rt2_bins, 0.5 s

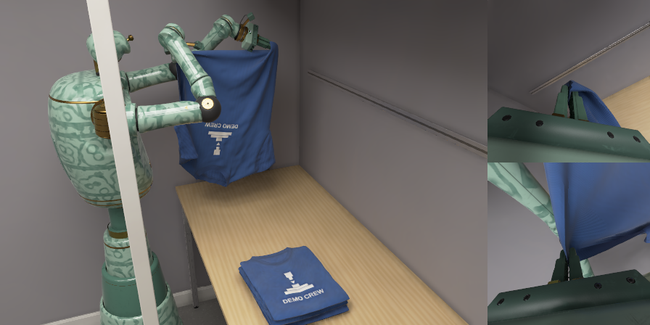R 322 88 751, 24 85 -46, 0 -47 -88, 4. L 703 93 752, 90 -10 -42, -35 -74 -57, 6. Base. Camera 47 -1685 1072, 25 88 -41, 95 -30 -4

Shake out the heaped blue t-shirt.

0 128 128 128 128 128 128 247 128 128 128 128 128 128 238 128 128 128
